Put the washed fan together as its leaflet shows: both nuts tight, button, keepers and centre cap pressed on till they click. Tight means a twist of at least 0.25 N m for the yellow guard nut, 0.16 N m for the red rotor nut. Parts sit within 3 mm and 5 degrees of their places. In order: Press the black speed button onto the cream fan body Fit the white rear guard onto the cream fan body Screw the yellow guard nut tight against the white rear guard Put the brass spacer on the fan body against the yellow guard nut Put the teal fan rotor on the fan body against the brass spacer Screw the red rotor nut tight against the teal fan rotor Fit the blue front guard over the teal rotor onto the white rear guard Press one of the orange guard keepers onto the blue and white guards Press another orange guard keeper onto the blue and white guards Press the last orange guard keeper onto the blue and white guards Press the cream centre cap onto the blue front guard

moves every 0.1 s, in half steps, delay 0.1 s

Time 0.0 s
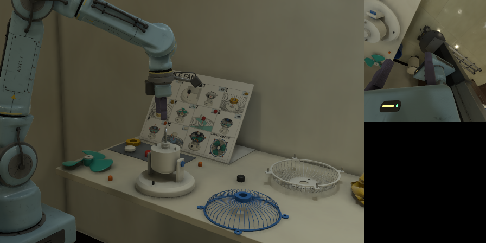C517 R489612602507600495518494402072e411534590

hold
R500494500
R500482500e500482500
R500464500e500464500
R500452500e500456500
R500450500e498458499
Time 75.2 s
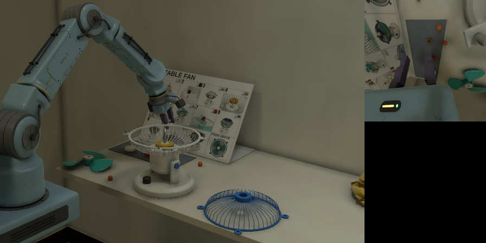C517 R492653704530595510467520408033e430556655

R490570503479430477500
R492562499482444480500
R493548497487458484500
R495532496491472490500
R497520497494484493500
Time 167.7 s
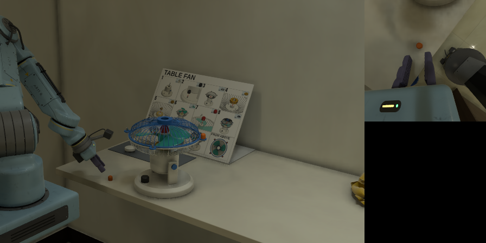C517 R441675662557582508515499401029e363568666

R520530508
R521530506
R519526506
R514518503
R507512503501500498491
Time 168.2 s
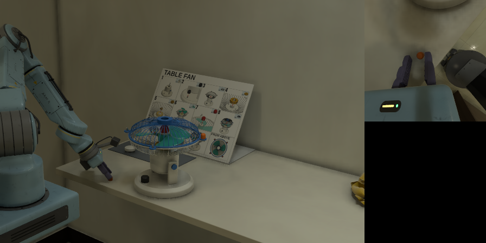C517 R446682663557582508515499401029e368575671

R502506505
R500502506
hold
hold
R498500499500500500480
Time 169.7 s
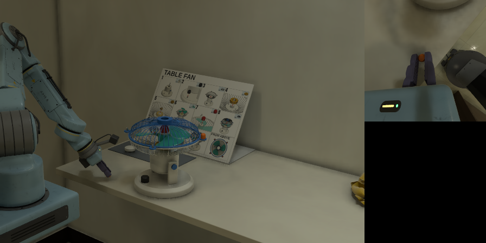C517 R445678664558581508515500401014e366574670

R472452489500510500500
R481450493500512500500
R493456495500512500500
R503470499500510500500
R504482500
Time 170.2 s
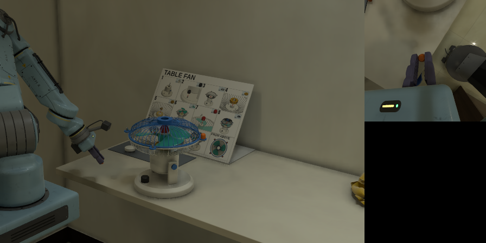C517 R440666662558582503505500400014e362560660

hold
R500498500
hold
hold
R503490499500504500500
R507476499500506500500
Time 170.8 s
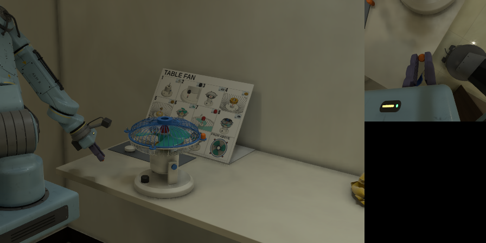C517 R440665662558582502504500400014e362558659

R516456502500510500500
R525436503500514500500
R533416504500518500500
R536404501498520499500
R538408502498520499500e520450450
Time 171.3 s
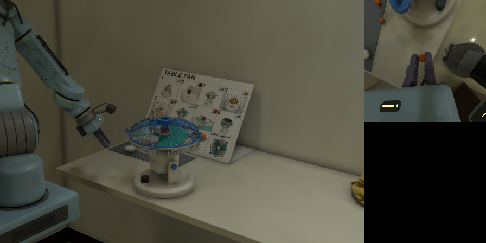C517 R445651662558582496493500400014e367546650

R540420503500520500500
R538438502500518500500
R532452500498516499500
R522470500499510497500
R514482501501506498500
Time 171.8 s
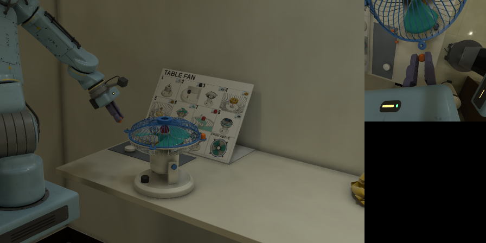C517 R455632662556582486476499403014e373536640

hold
R502498501
hold
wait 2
R504506500
R510514497
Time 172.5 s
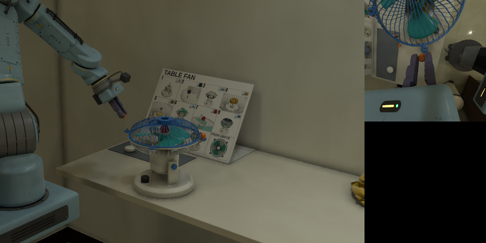C517 R457629662556581484473500404014e374535640

R515524495
R515528495497500501500
R512524496
R504520500
R501516498
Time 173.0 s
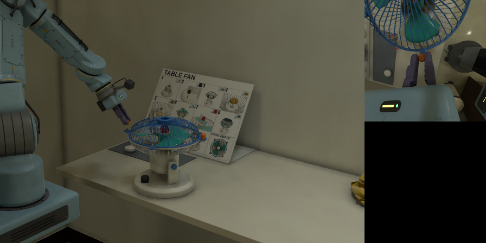C517 R460635661556581483473499404014e377538644

R500516500
R500516500
R500516500
R500514500
R500510500
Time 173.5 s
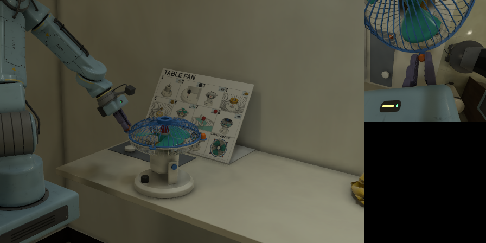C517 R460639661556581483473499404014e378541648

R500510500
hold
hold
R500506500
R500502500
R500500500
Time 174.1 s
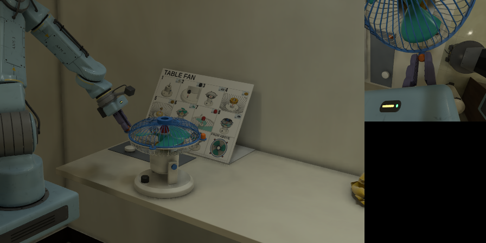C517 R460639661556581484473499404014e378541648

R500498500
hold
hold
R499500497500500500514
R500500496500500500512
R499500497
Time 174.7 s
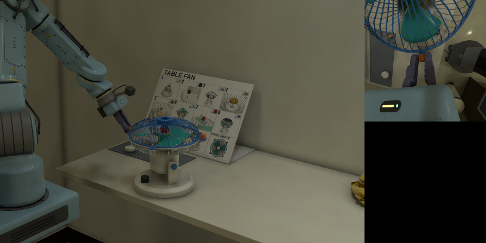C517 R460639661555582484473499404016e378540647

hold
hold
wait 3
R497492501
R493482501
R492476503
